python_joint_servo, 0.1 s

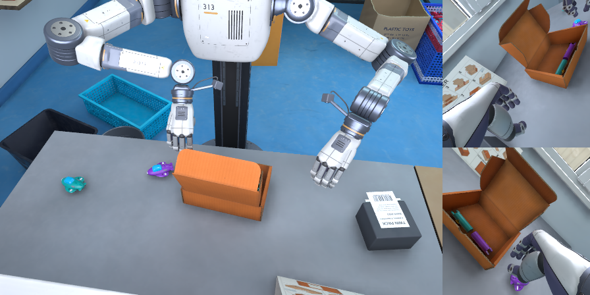R joints 91 34 -110 131 41 -80 100, 440 -70 884, 0 -2 -100, 99 11 -1, 15, tips 15 31 125, 21 59 126, 4 63 126, -12 62 122, -28 63 110. L joints 23 67 -22 111 77 -62 -10, 504 328 895, 0 0 -100, -80 61 0, 37, tips 15 -21 124, 21 -73 125, 4 -73 125, -13 -73 122, -27 -76 109. Torso joints 667. Base. Camera 1093 137 1608, -67 -11 -74, -14 99 -1
right.servo_j([1.589, 0.595, -1.916, 2.283, 0.708, -1.399, 1.741])
right.gripper.move(0.015)
right.move_thumb(0.015, 0.031, 0.125)
right.move_index(0.021, 0.059, 0.126)
right.move_middle(0.004, 0.063, 0.126)
right.move_ring(-0.012, 0.062, 0.122)
right.move_little(-0.028, 0.063, 0.110)
left.servo_j([0.394, 1.169, -0.388, 1.931, 1.345, -1.091, -0.180])
left.gripper.move(0.037)
left.move_thumb(0.015, -0.021, 0.124)
left.move_index(0.021, -0.073, 0.125)
left.move_middle(0.004, -0.073, 0.125)
left.move_ring(-0.013, -0.073, 0.122)
left.move_little(-0.027, -0.076, 0.109)
torso.move(0.667)
base.move(0.000, 0.000, 0.000)

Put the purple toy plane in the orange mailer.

right.servo_j([1.584, 0.762, -1.977, 2.293, 0.631, -1.198, 1.555])
right.gripper.move(0.045)
right.move_thumb(0.015, 0.016, 0.125)
right.move_index(0.021, 0.074, 0.125)
right.move_middle(0.004, 0.077, 0.125)
right.move_ring(-0.013, 0.075, 0.122)
right.move_little(-0.028, 0.078, 0.110)
left.gripper.move(0.036)
left.move_thumb(0.015, -0.022, 0.124)
left.move_ring(-0.012, -0.073, 0.122)
left.move_little(-0.027, -0.075, 0.109)
